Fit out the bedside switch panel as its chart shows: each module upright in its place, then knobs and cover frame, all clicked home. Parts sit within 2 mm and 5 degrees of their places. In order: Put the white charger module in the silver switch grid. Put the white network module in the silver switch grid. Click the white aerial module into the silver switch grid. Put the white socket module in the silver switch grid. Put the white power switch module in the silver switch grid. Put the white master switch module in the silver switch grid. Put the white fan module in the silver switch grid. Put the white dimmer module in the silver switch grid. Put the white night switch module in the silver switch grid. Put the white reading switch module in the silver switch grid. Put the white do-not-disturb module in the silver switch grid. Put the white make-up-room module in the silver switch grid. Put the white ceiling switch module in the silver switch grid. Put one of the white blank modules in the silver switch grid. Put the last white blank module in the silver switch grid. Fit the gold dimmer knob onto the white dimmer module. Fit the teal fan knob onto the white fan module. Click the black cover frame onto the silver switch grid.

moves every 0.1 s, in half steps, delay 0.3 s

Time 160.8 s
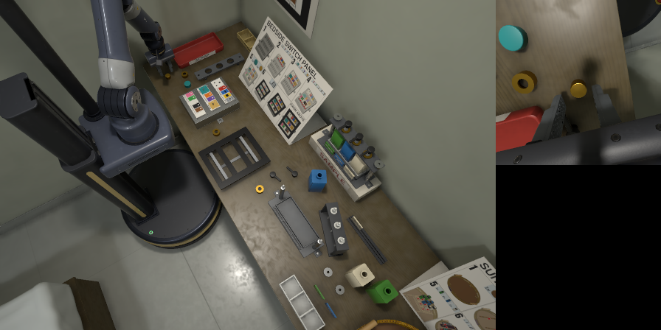C566 R401773492500600499414500449038e396635462

hold
R501502498
R501500498
hold
hold
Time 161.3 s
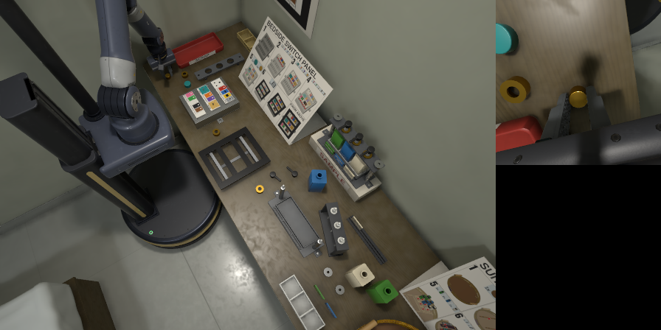C566 R401779492499600500414500449023e397639466

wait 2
R501478498
R502452497
R508426489
R519416482
R538426466
R554444451
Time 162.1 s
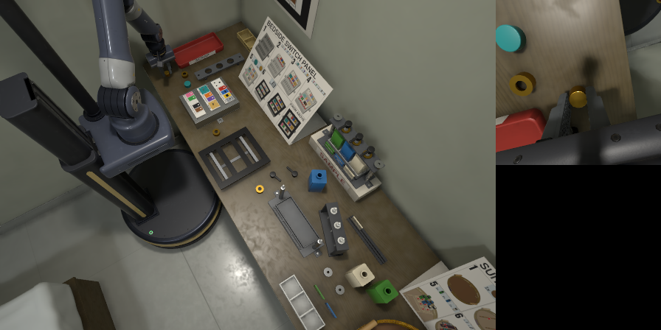C566 R401772492500600500414500449023e397636462

R572462434
R585472427
R589484422
R593492417
R591498419
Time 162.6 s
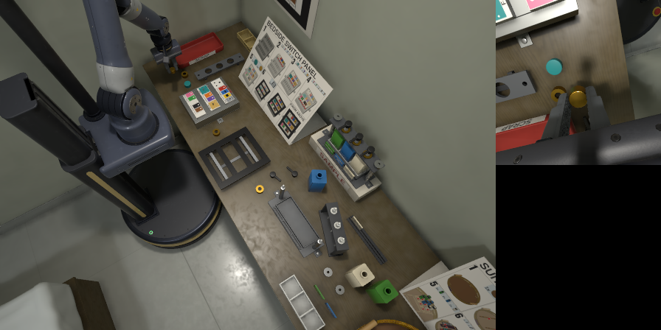C566 R415756479499600501414499449023e400624441

R592502421
R593506420
R590508420
R577508431
R566510442
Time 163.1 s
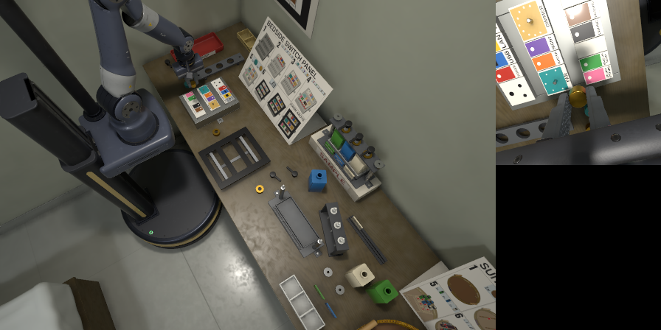C566 R440754458499600501414499449023e410621429

R544508461
R526506479
R513504490
R506504495
hold
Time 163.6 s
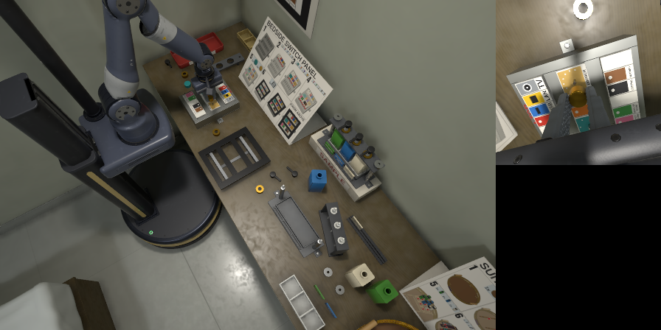C566 R457756442499600500414499449023e422623423

R501500498
R500498500501500498500
hold
R498500499
R500502497
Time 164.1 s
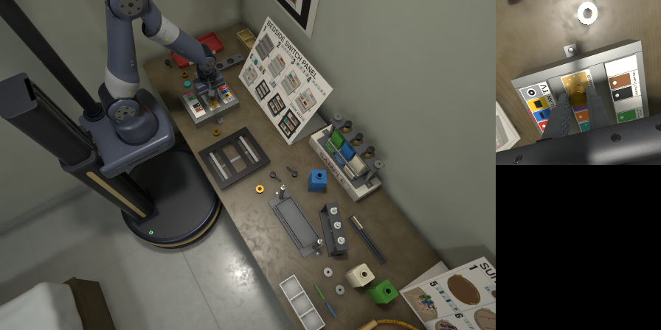C566 R458757442500600500414500449023e422624423

R500508497
R500516497
R498524499
R500528500
R500528500
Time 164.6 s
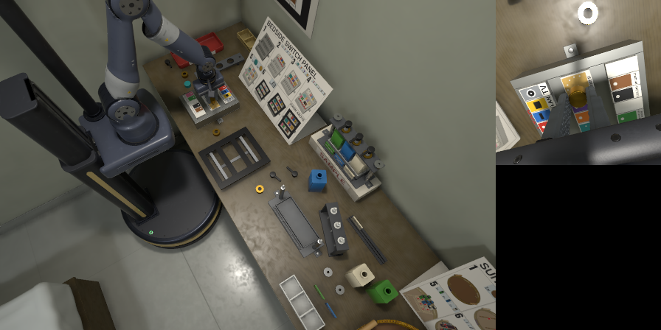C566 R458758441500600500414500449023e423624423

R501526498
R501512498
R501502498
hold
hold
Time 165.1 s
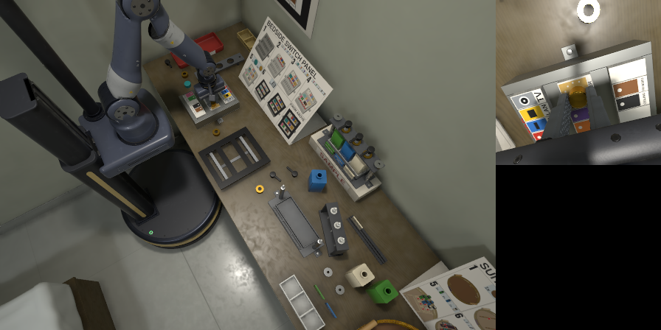C566 R458764442500600501414500449023e428627426

R501500498500500500510
hold
hold
hold
R497498500
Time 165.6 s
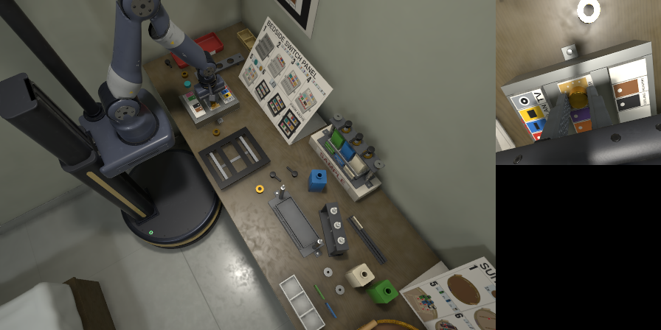C566 R458764442500600501414500449033e428627426

R492492507
R482484517
R465482536
R449484554500500500512
R436488572
R425494583
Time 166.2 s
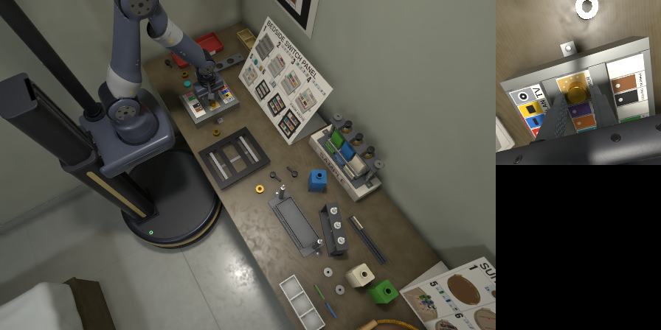C566 R455762444500600500414500449032e424625427

R421504588
R423514585
R429524577
R442528564
R462524541
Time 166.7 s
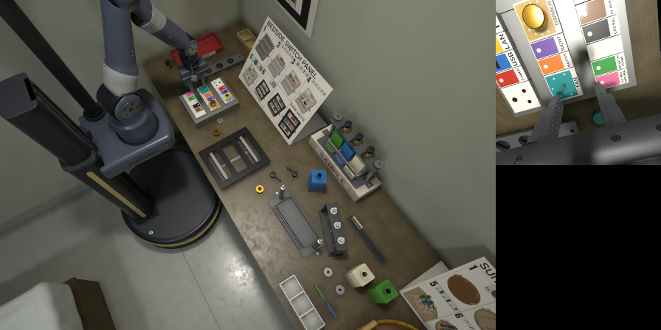C566 R439760464501600500414500449044e415625436

R478520523
R490514510
R495508504
hold
hold
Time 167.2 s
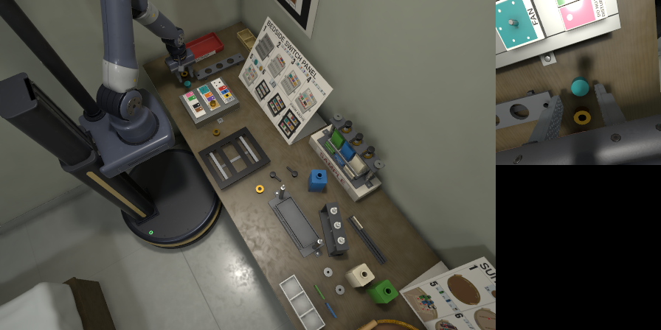C566 R426766478500600500414500449044e410629449

hold
hold
R500516500
R500532500
R502544501500498500500
R502544501
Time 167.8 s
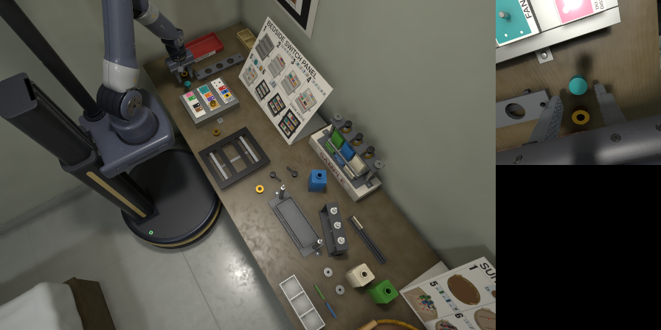C566 R425768479500600500414500449044e411630450

R500532500500500500500
R500516497500500500460
R500508497500500500460
R501504498500500500460
hold
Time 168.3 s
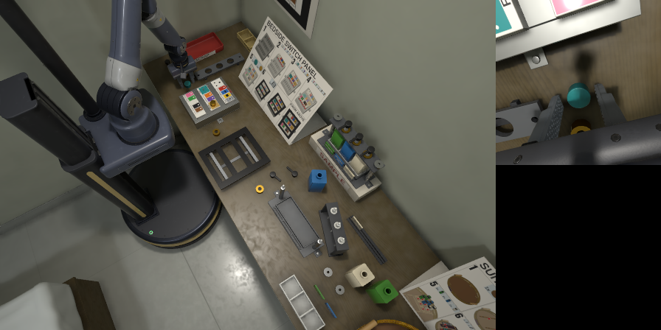C566 R425778480500600500415500448044e415637459

hold
hold
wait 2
R500476497
R501450496
R508420489
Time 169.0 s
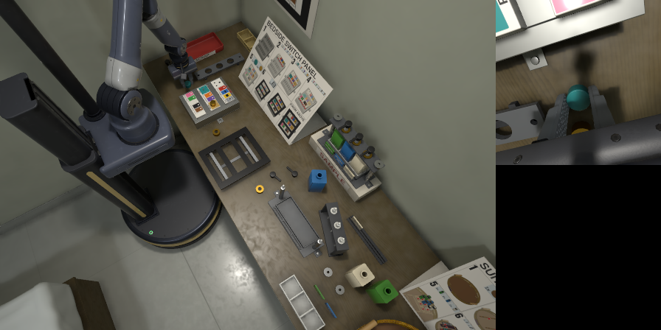C566 R425779480500600500415500448029e415638460

R523402480
R546420459
R564446441
R572476434
R571492436
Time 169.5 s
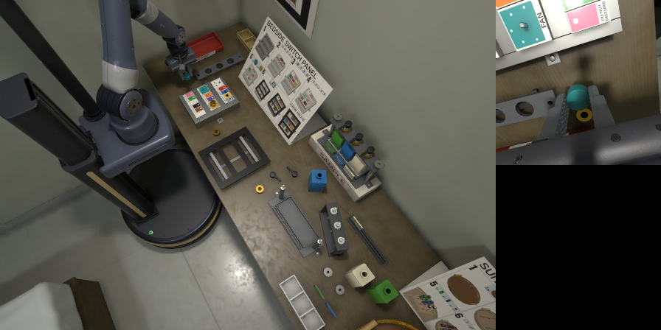C566 R429761477500600500415500448029e410628446

R552502454
R532506471
R516506485
R508504493
hold
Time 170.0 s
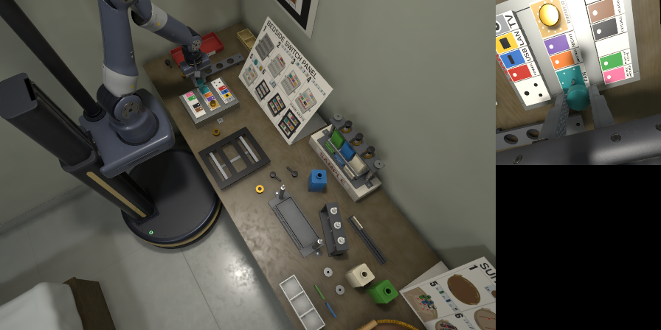C566 R445756462499600500415500448029e415623433

R501500498
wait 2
R498508499
R500518500
R501524498
R501526498
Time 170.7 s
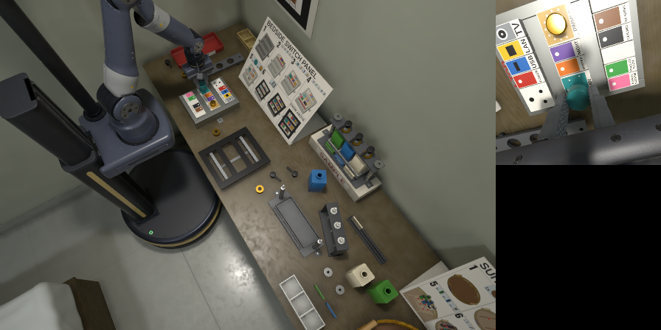C566 R446757461500600500415500448029e417624432

R500530497
R498528499
R500510500
R500500497
hold
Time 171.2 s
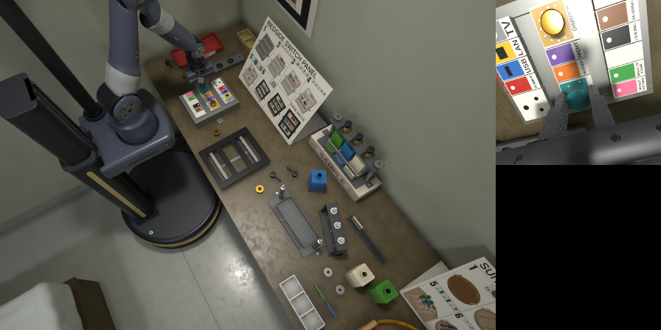C566 R446763461500600500415500448029e421627437

hold
R500498497500500500510
R500498497500500500509
hold
hold
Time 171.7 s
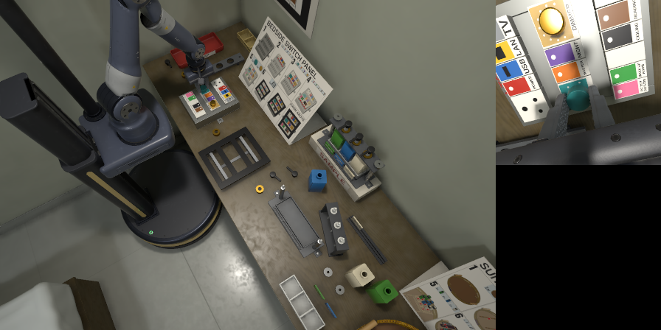C566 R446764461500600500415500448029e421627437

R501498498
R504494491
R510490477
R519488454
R529488434500500500540
R538488416500500500540
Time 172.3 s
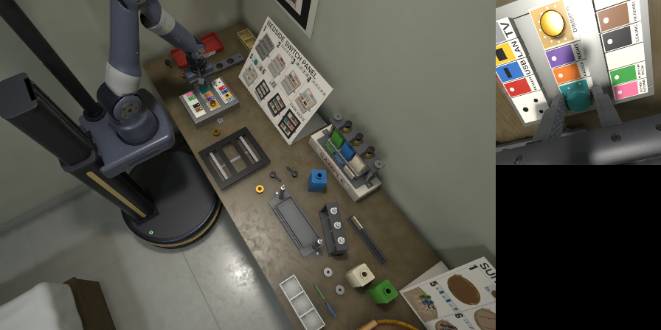C566 R447763460500600500415500448038e421627436

R545488401500500500540
R545490396498500499540
R547492395498500499540
R547492395
R547492395
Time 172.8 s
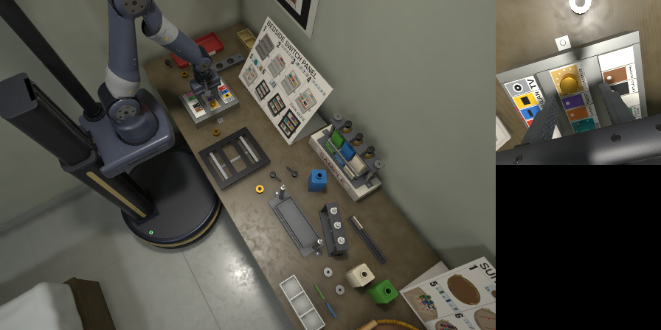C566 R455760441500600501415500448061e424624424

R548492396498498499500
R548492396
R548494396
R546494399
R543494407
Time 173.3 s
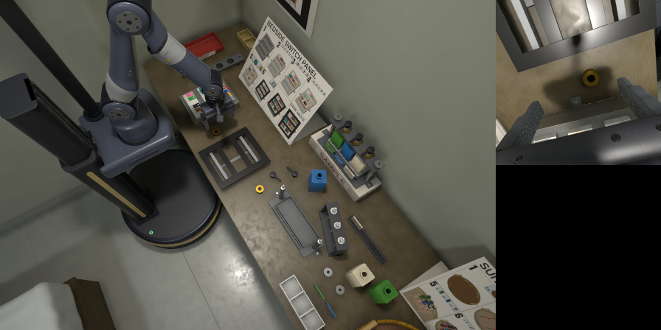C566 R468758413500600501415500448101e428624409

R534494425
R522496451
R514498471
R508498486
R504498495
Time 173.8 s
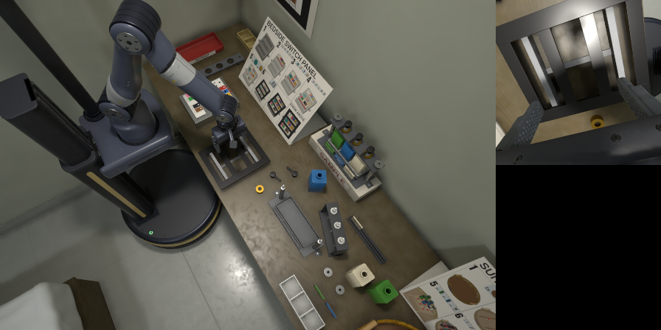C566 R479756388500600501415500447101e433627397

R500500497
hold
hold
hold
hold
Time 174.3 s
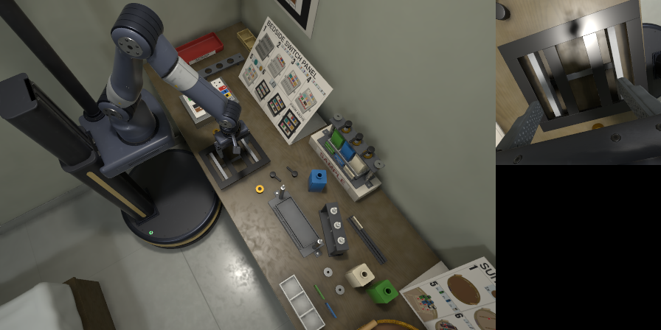C566 R481756384500600500415500447101e433628395

R497516500500498500500
R496536499
R494548498
R497554498
R498550499
R500542500
R499528502
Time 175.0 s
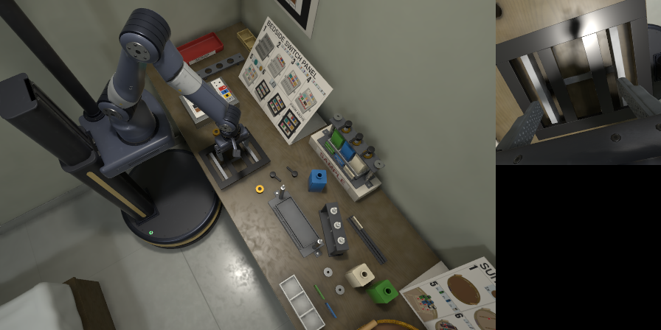C566 R480763383500600500415500447101e438631394

R500516500500500500460
R498508499500500500460
R498504499500500500460
R499502502500500500460
R499502502500500500490
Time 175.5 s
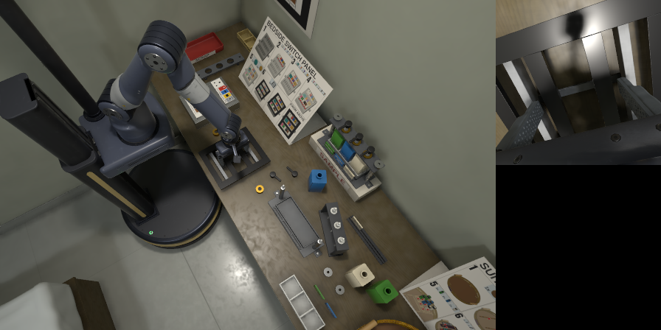C566 R480773383500600500415500447094e446637392

R499502502500500500490
R499502502500500500490
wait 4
R497492500
R499482502
R496470509
R490464523
R481462546
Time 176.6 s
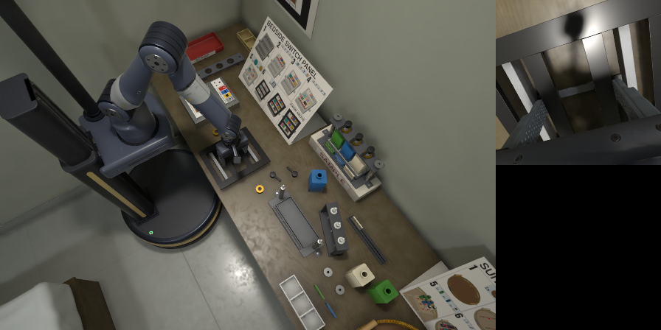C566 R480773383500600500415500447089e446637392

R471462566
R462462587
R458464599
R455470604
R454474608502502501500
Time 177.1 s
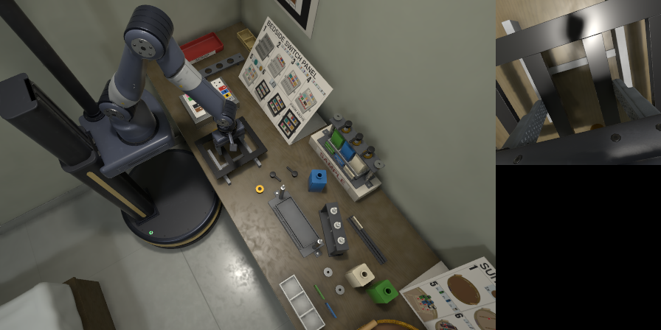C566 R476763395500600500415500447089e435628402

R456482605
R456490605
R455498604
R456502602
R460504593
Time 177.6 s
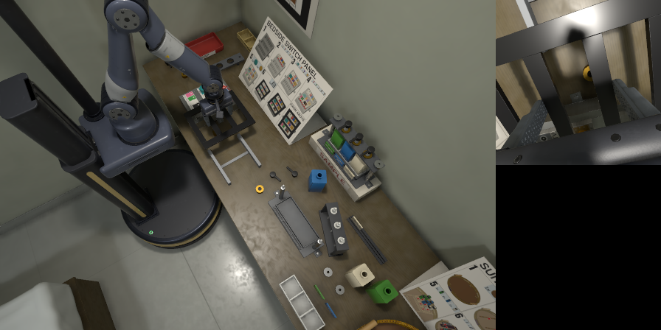C566 R465756421500600499415500447089e425623413

R469506574502502501500
R478506553
R488508533
R495514514
R499522504
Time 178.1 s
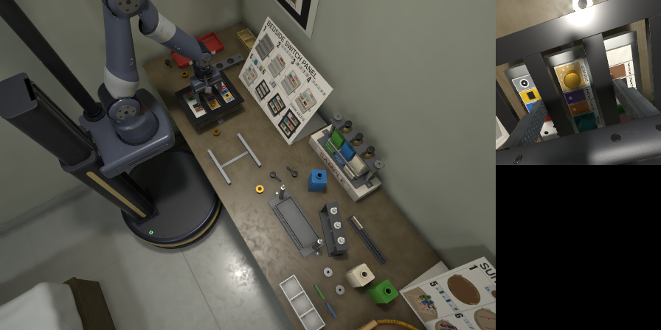C566 R454757446500600499415499448089e420623426

R500524500
R501520498
R500512497
R500506497
hold
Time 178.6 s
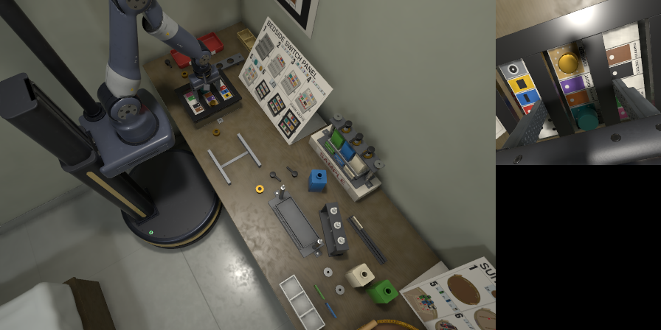C566 R452762451499600500414499448089e424627431

hold
hold
R498500499
R498502499
R498504499
R501506498
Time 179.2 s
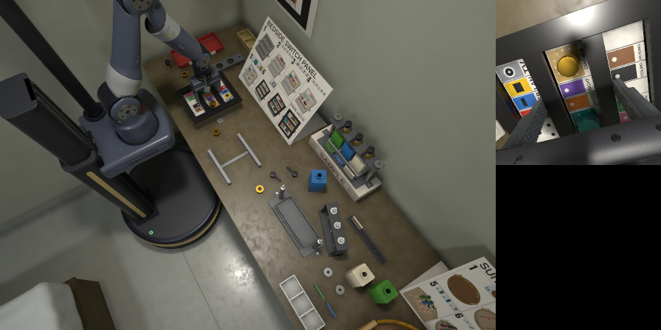C566 R453763451499600500414499448089e425627431

R501504498
R498502499
R498502499
hold
hold
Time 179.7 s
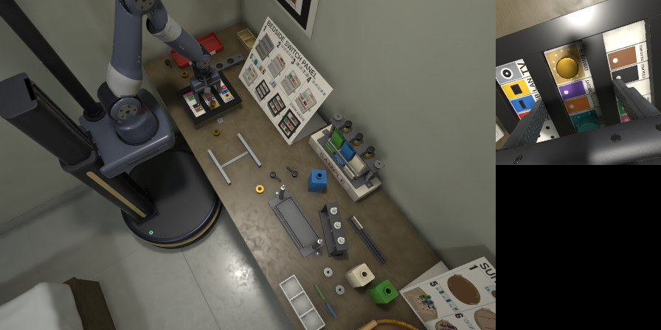C566 R452765451499600500414499448089e426628432

hold
R500500500501500498510
R500500500501500498507
hold
R500498497
R500496497500500500494
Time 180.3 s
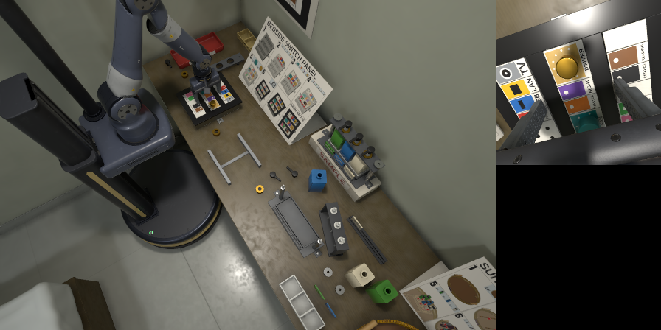C566 R452765451500600500414500448096e426628432

R500494497
hold
R500498500
R500498500500500500468
hold
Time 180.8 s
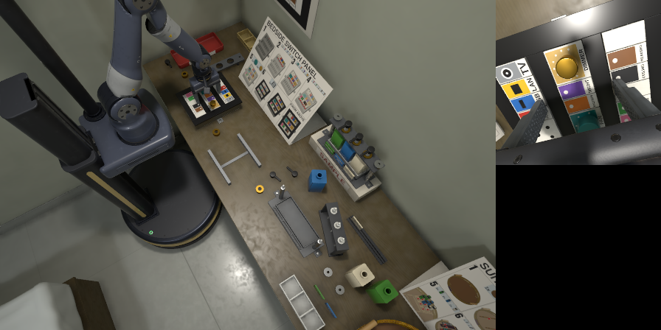C566 R452765451500600500414500448090e426628432

hold
hold
hold
hold
hold
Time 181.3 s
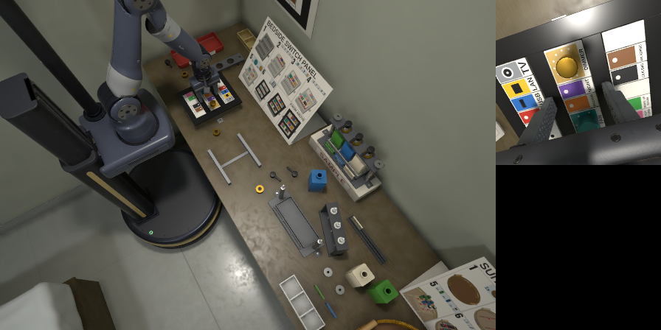C566 R452764451500600500414500448058e426627432

R500508500
R498516499
R500520497
R500522497
R501524498
hold
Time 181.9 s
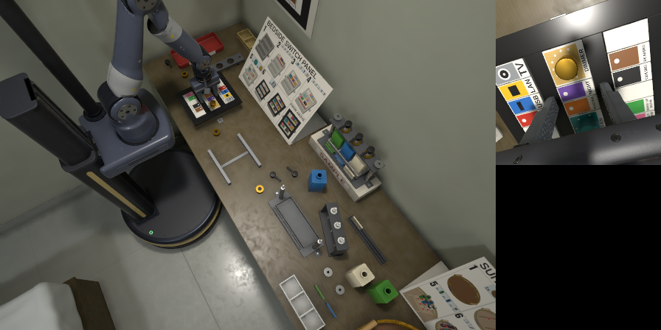C566 R452766451500600500414500448058e427629433

R501514498
R501502498
R501500498
R501500498500500500500
hold
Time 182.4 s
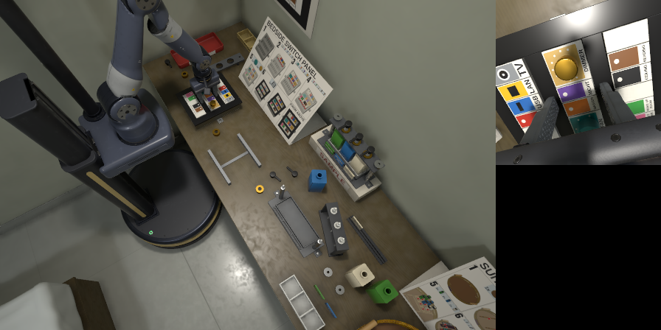C566 R452766451500600500414500448058e427629433

R498500499
R498498499500500500522
R498486499
R500470500
R500442497
R501418498
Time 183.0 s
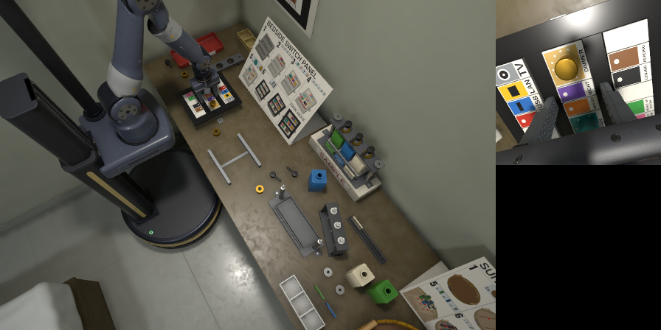C566 R452766451500600500415500448063e427629433

R498404499
R498410499
R500430500
R501458498
R501482498
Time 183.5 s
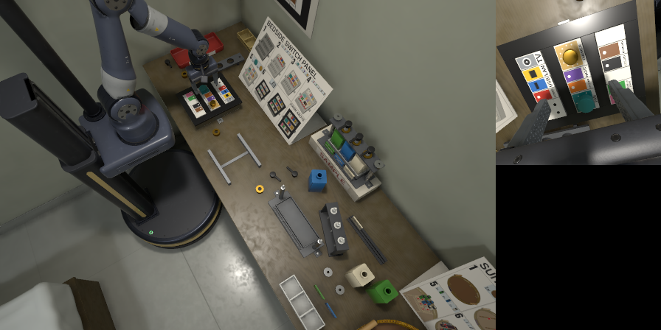C566 R452747451500600500415500448080e413621423

hold
R500500500
hold
hold
hold
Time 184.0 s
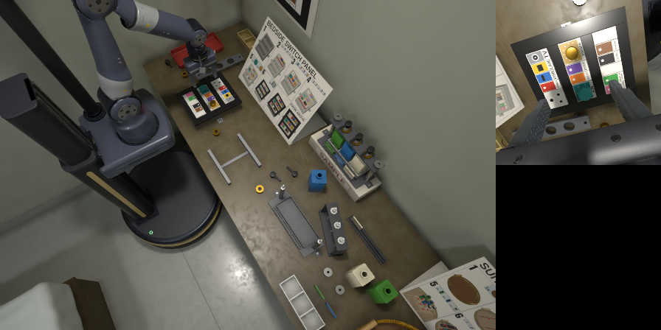C566 R452739451500600500414500448080e405618418

hold
hold
hold
hold
hold
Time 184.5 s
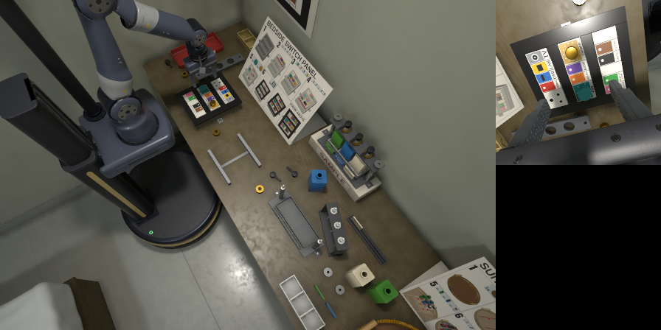C566 R452739451500600500414500448080e405618418

hold
hold
hold
hold
hold
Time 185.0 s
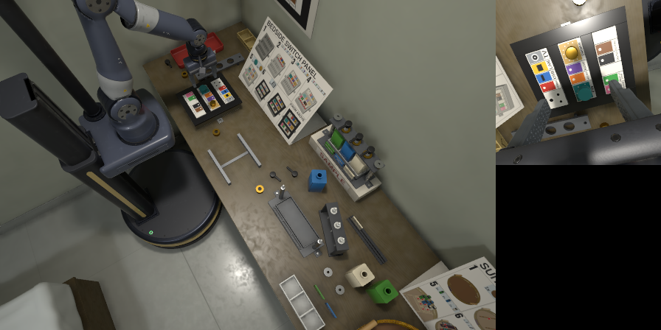C566 R452739451500600500414500448080e405618418

done
